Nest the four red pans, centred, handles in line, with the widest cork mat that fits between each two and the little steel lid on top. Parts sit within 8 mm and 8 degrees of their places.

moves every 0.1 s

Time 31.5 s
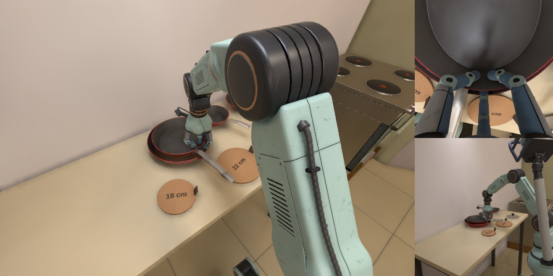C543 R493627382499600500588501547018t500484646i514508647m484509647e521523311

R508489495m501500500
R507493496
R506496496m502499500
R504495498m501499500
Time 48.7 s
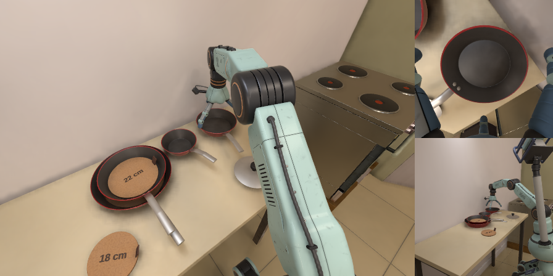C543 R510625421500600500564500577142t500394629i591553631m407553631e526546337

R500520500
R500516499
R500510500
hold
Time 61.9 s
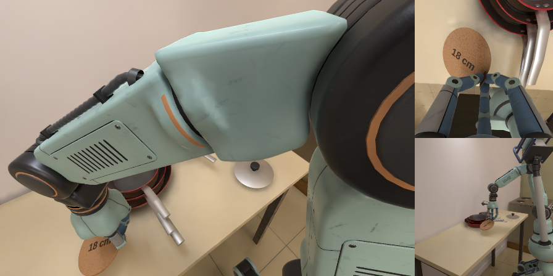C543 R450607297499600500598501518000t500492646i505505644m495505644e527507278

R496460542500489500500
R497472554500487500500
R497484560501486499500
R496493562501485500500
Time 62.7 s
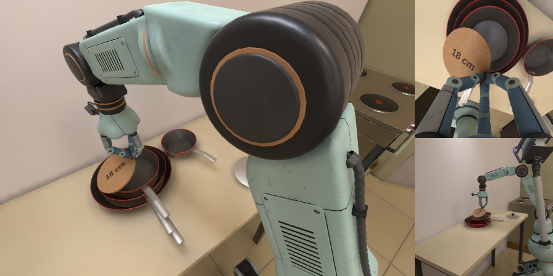C543 R447596346500600499582501557000t500492646i505505644m495505644e515514291

R497500543502490500500
R498500530501493500500
R499501517501495500500
R499501507
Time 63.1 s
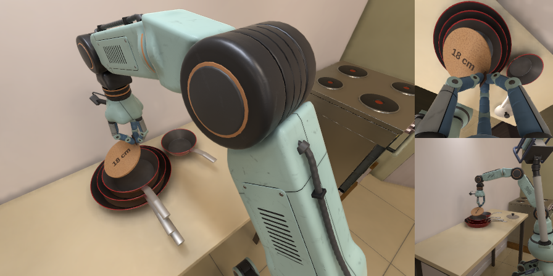C543 R446596357500600500576500565000t500492646i505505644m495505644e510520298

hold
hold
hold
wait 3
R501507500
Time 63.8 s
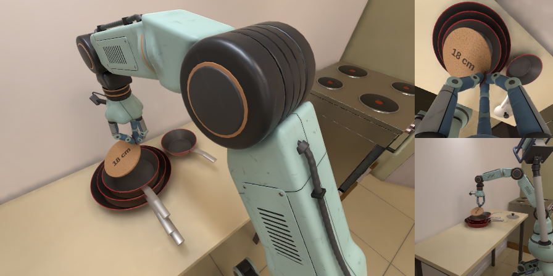C543 R446596357500600501576500565000t500492646i505505644m495505644e510520299

R501516500499499500500
R501526500
R501534500500499500500
R504537502
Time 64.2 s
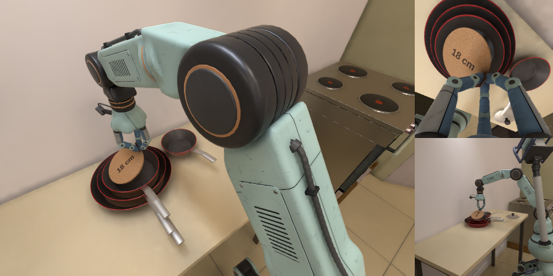C543 R447606357500600500575500566000t500492646i505505644m495505644e509521300

R506536505
R507529506
R506521505
R505516504
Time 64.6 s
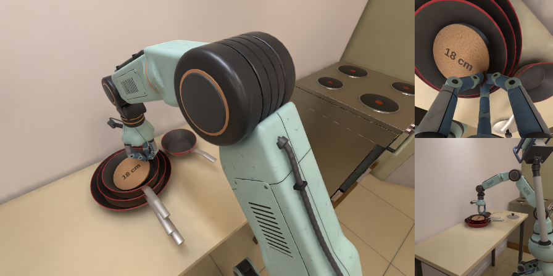C543 R450619359500600500575500566000t500492645i505505644m495505644e507523303

R503514503
R502508501
hold
hold
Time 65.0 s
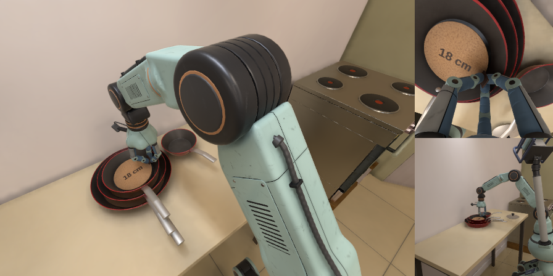C543 R451623360500600500575501566000t500492645i505506644m495506644e507524304

hold
Rt500521486m522484480
R500499500t500513491i486489487m514489487
R500498500t500497498i502498498m498498498
R500498500t500485501i514505502m486505502
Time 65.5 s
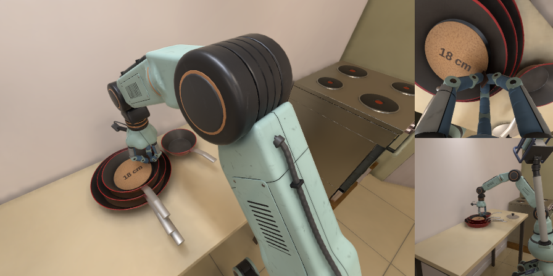C543 R451622360500600500575500566003t500489644i507506643m493506643e507524304

R500497501t500484502i515506503m485506503
R500495501t500486502i513506503m487506503
R501493502t500495501m494503501
R503491502t500500501
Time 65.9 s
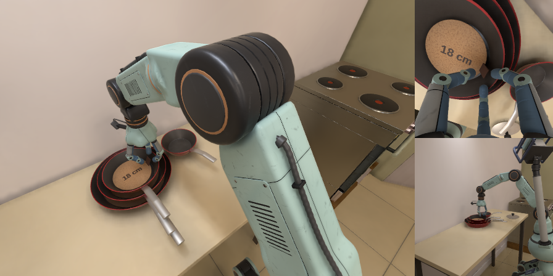C543 R451620361500600500575500566033t500474647i521512647m480511646e507523303

R505488503t500502500
R505486504
R503490503
hold
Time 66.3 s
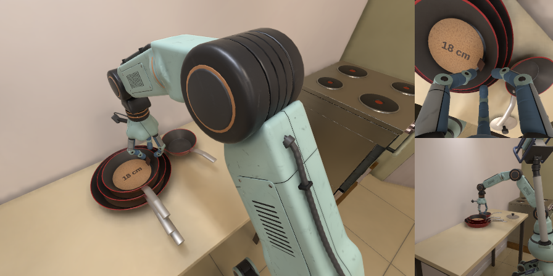C543 R452615362500600500575500566033t500476647i521512647m479512646e509522303

R500500501i499500500
hold
hold
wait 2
R504497505500495500500t500488500i511506500m490506500
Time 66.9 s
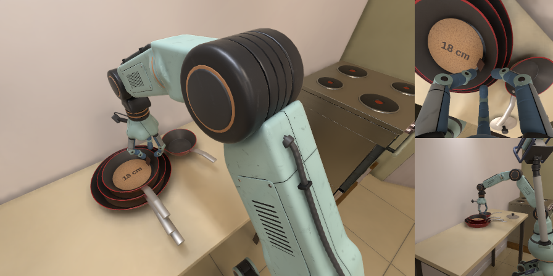C543 R453615362500600500575500566032t500476647i520512647m479512646e509522303

R508494511500489500500t500476500i521512500m480512500
R514495519500480500500t500468500i529517500m471517500
R520497527500472500500t500463500i533519500m467519500
R525498534501466500500t500463499i533519499m467519499
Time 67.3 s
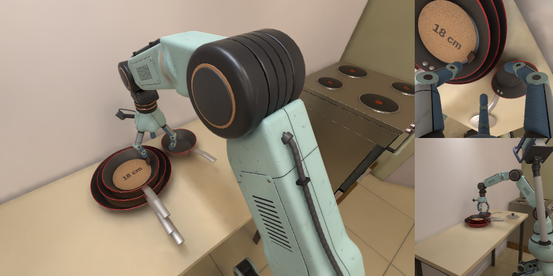C543 R458613370500600500554500584098t500442648i549529648m451528648e511523306

R527499537501463500500t500475498i526515497m474515497
R526499535501464500500t500487497i515508496
R523498531501468500500t500493498
R517499523500476499500
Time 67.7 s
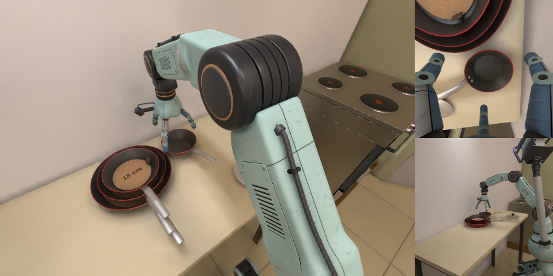C543 R469612385499600500505500600142t500416645i574543645m426543645e513527313

R511499515500484499500t500497499
R505500507501492500500t500500499
R501500502t500501500
hold
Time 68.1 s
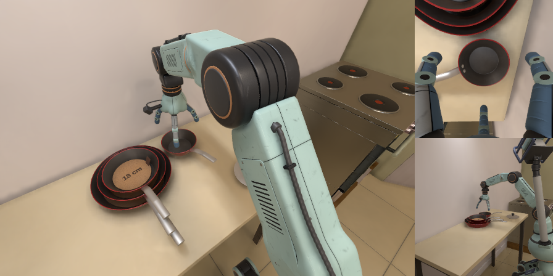C543 R472612389500600500489500599142t500413644i575543644m425543645e513528315

hold
hold
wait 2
R500506500
R501513500500501500500
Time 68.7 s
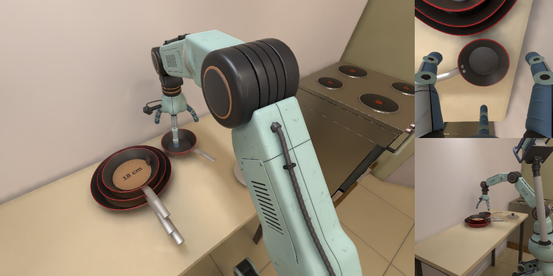C543 R472613389500600500490500599142t500414644i575543644m425543645e513528315

R501521500
R501526501500501499500
R500525501
R500521500
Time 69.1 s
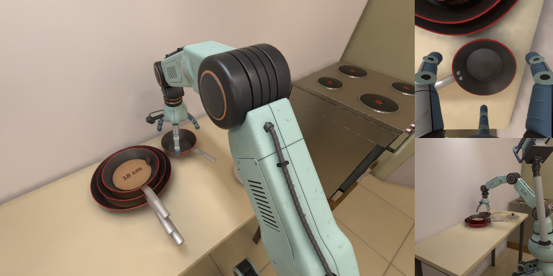C543 R472623389501600500491500600142t500414644i575543644m425543645e512531317

R500516499
R500513500
R500507501
R500502500
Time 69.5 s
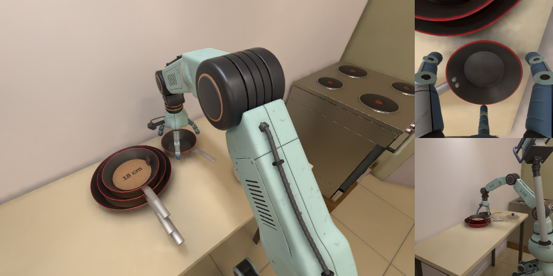C543 R472629389501600500491500600142t500414644i575543644m425543645e511532319

hold
hold
Rt500506502i496498502m507496502
hold
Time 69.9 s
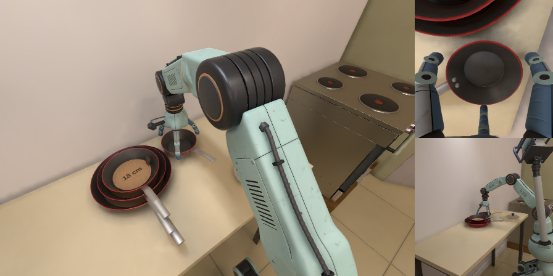C543 R472629389501600500491500600142t500417645i573542645m429541646e511532319

Ri497498502m504498501
Ri498499501m505497500
Rt500501500i494497501
Rt500502500m505498500
Rt500505500i495497500m500501500
Rt500505500i501500500m499501500
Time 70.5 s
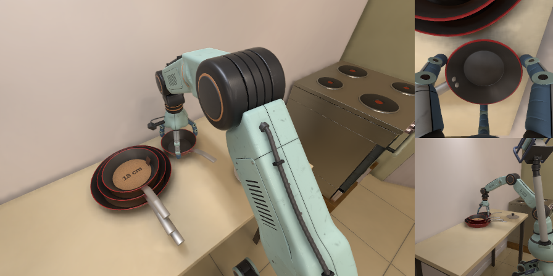C543 R472629389501600500491500600137t500422647i567538646m435538646e511532319

Rt500504500
Rt500501501i495497502m506496502
Rt500507502i486492503m513492503
Rt500513503i479488503m520488503
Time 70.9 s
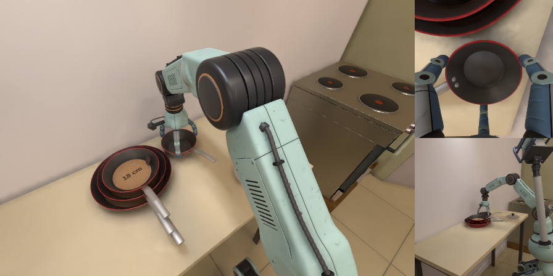C543 R472629389501600500491500600134t500425647i565537647m436536647e511532319

R500499500t500515503i480489503m520489503
R500494501500501501500
R500487501i482490503
R500477500
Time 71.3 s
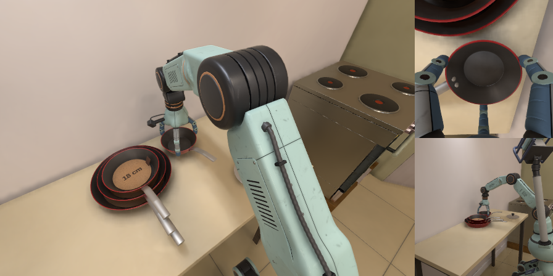C543 R472625389500600500492500600133t500425647i565536647m436536647e512531318

R499469498
R492464490499501500500
R484463481499502500500
R475471472500502500500
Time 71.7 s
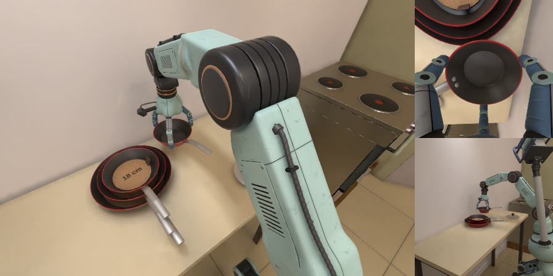C543 R468610384499600500494500600133t500425647i565537647m436536647e513527313

R470481465500503500500
R467489462499503500500
R466494462499503500500
R465498462499503500500i482489504m519488503
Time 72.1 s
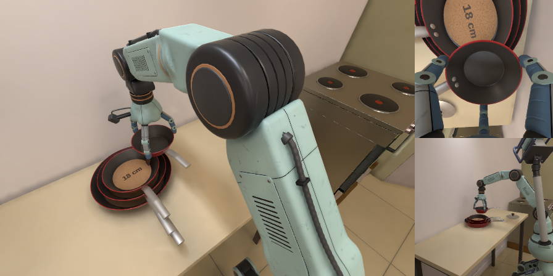C543 R453607367500600500498500600133t500425647i565536647m436536647e510523305

R466499462499503500500
R470499465500503500500
R473499469500503500500
R479499477
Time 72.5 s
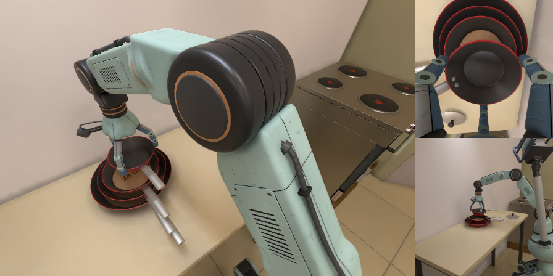C543 R441606353500600501503499600133t500425647i565536647m436536647e506522300

R487499485
R494499493
R498498498499500501500
R500499500
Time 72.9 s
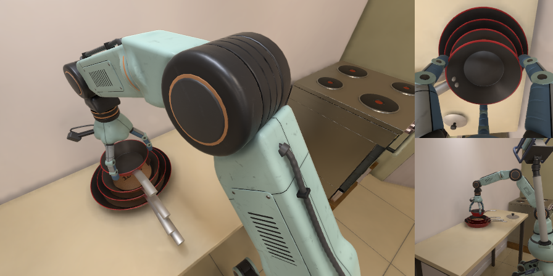C543 R438606350500600500503500600133t500425647i565536647m436536647e505522299

hold
hold
Rt500514503i482488503m518488503
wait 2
R500507500500501499500
R501516500
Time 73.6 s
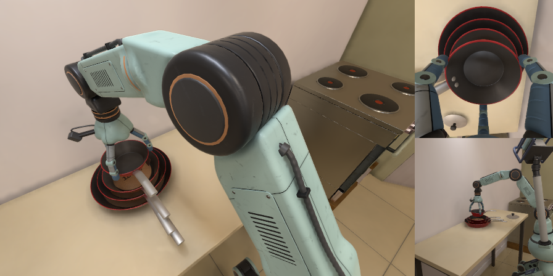C543 R438607350499600500503500600133t500425647i565536647m436535647e505522299

R501521500500500499500
R501522500
R500518499
R500514499
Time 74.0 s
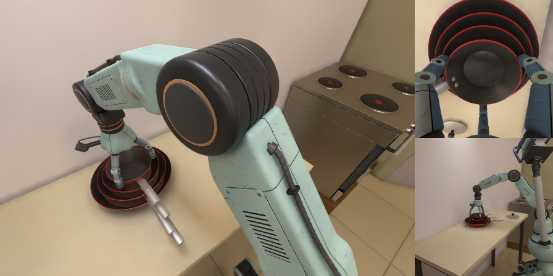C543 R438617350501600500504500600133t500424647i565536647m436535647e503524300

R500506500
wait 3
R501500500t500507502i492494502m509494502
Rt500499500i500500501m500500501
Rt500498500i502501500m498501500
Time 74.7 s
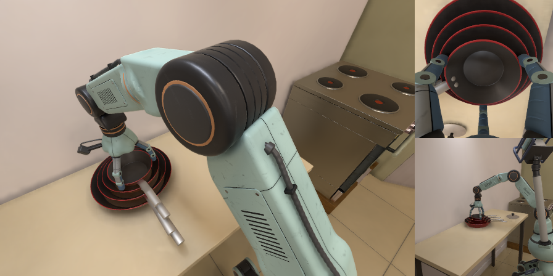C543 R439619350500600500504500600136t500423647i566536647m435536647e503524301

Rt500497500i503502500m497502500
Rt500496500i504503500m495503500
Ri503503500m496504500
hold
Ri500501500
R500496500
R500490500t500501500
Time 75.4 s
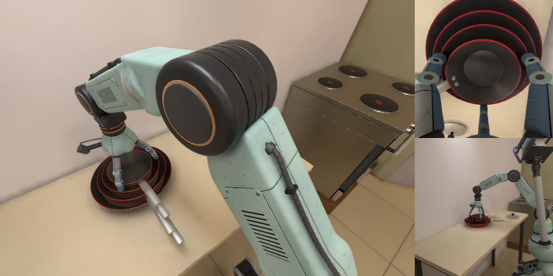C543 R439618350501600500504500600142t500418647i571540647m429540647e503524300

R499485500
R499482500
R500486499
hold
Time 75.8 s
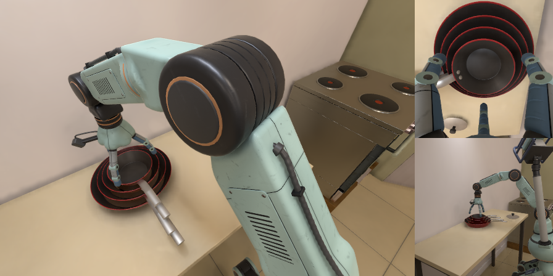C543 R438611350500600500504500600142t500419647i571540647m429540647e504523299

R500499500
hold
hold
R503493500t500511500i490495500m510495500
R509485501
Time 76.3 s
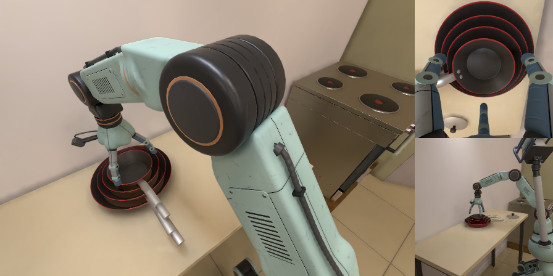C543 R439610350501600500504500600141t500422647i568539647m432539647e505522299

R524483502t500510499i491495499m509495499
R539485503t500507499i492495499m508495499
R552490504t500506500i491495500m509494500
R559496505t500505500i490494500m510494500
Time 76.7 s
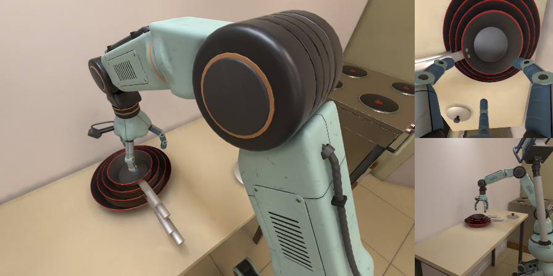C543 R454604352500600500504500600113t500435647i555532647m445532647e515516295

R562499505t500506500i490494500m511494500
R562500505t500507500i490494500m510494500
R562500504t500508500i490494500m510494500
R562500504501500499500t500508500i490494500m510494500
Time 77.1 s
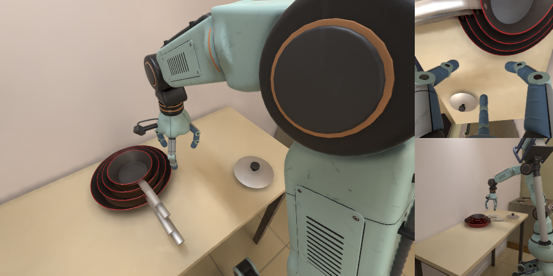C543 R481604354499600500504500600089t500443647i543525647m457525647e527509287

R562500505t500508500i490494500m510494500
R563500506t500508500i489494500m511494500
R563500505t500509500i495498500m505498500
R562500505t500512500i495498500m505498500
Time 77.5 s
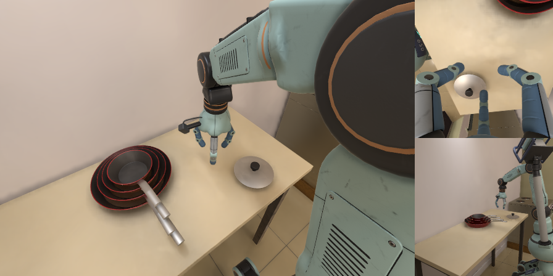C543 R508604356499600500504500600065t500453647i532518647m468518647e534507279

R562501505t500512500i497498500m503498500
R561503506t500501499i497498499
R555509505t500504499i491495498m509495498
R545515504i497498499m503498499
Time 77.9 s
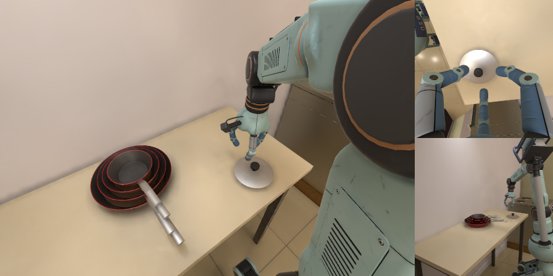C543 R534605358499600500504500600053t500461646i528516646m472516646e535506278

R530518503t500509499i493496498m507496498
R515517503t500503501i504502501m496502501
R505511501t500501501
hold
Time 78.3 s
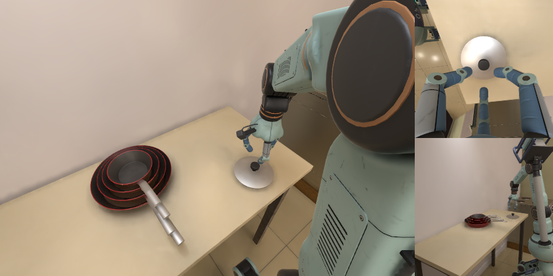C543 R542612358500600500504500600047t500467647i527515646m473515646e535507282

hold
hold
hold
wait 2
R499506500
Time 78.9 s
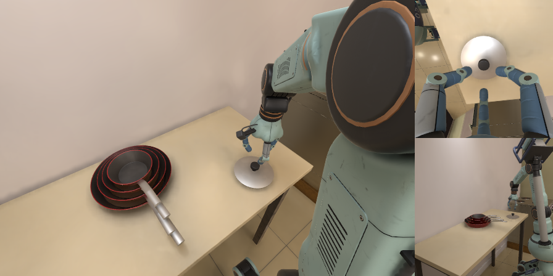C543 R542612358500600500504500600051t500467647i529517646m471516647e535507282

R499513500
R500521500
R500527500
R500526500
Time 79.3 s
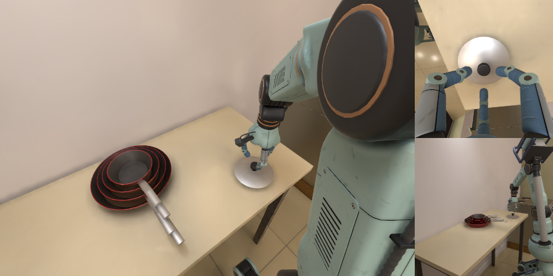C543 R542620358500600500504500600051t500467647i529517646m471516647e535508287

R500521500
R500516500
R500512500
R500507500
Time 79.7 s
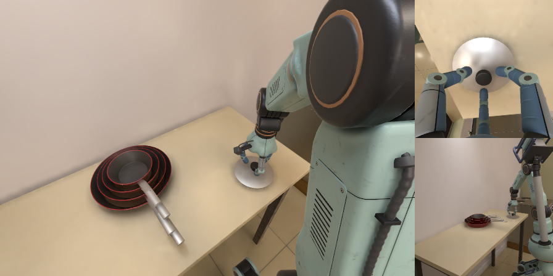C543 R542628358500600500504500600051t500467647i529517646m471516647e535510291

hold
hold
hold
Rt500505500i496498500m504498500
hold
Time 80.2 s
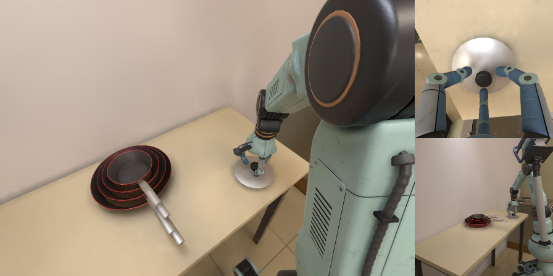C543 R542629358500600500504500600049t500468647i528516647m472516647e535510292

Rt500505500i496498500m504498500
Rt500505500i496498500m504497500
Rt500505500i496498500m504497500
Rt500505500i496498500m504497500
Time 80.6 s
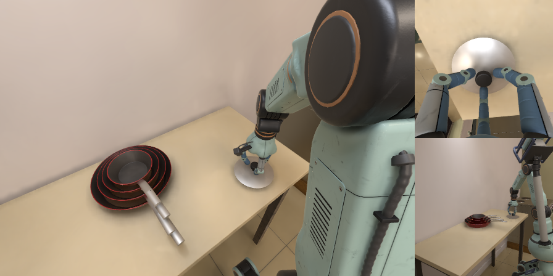C543 R542629358500600500504500600037t500475647i523514647m477513647e535510292

Rt500505500i496497500m505498500
Rt500505500i496497500m505498500
Rt500500499i496497500m505498500
Rt500502499i499499499m502499499
Rt500506498i494497497m506496497
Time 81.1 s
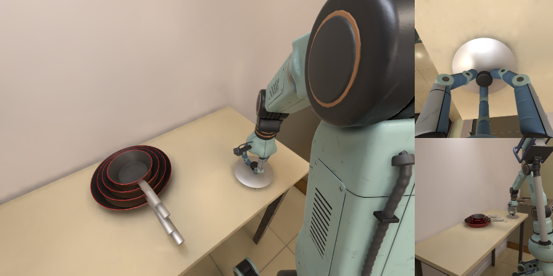C543 R542629358500600500504500600027t500479646i519511646m482511647e535510292

Rt500511496i489494494m511493494
Rt500512495i486492493m514492493
hold
R500496500t500510496
R499489499
R497480499
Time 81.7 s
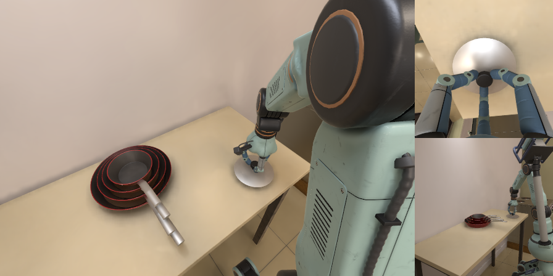C543 R542627358500600500504500600026t500480646i519511646m482511646e535509290

R493472499
R484464498
R472459497
R460461497
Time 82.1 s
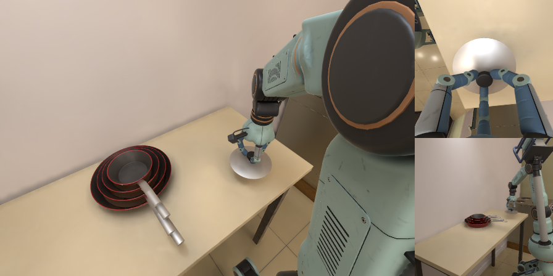C543 R537615358500600500504500600026t500480646i519511646m482511646e535507281

R450469496
R444478496
R440486495
R438491495
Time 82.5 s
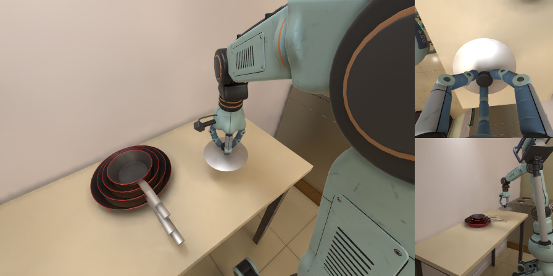C543 R512602356501600501504499600026t500480646i519511646m482511646e534506278

R437496495
R438499496
R438500495
R437500495
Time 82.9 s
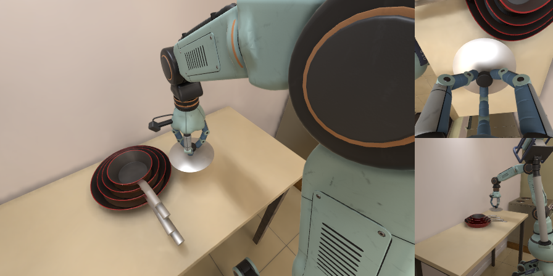C543 R485600353501600501504499600026t500480646i519511646m482511646e529508284

R437501495
R437501496
R437501496
R442501496
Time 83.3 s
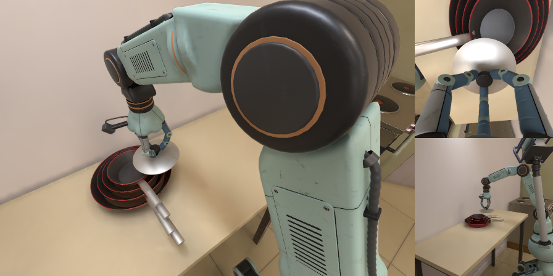C543 R458600351501600501504499600026t500480646i519511646m482511646e517514293

R449501496
R459501497
R472500498
R485500499
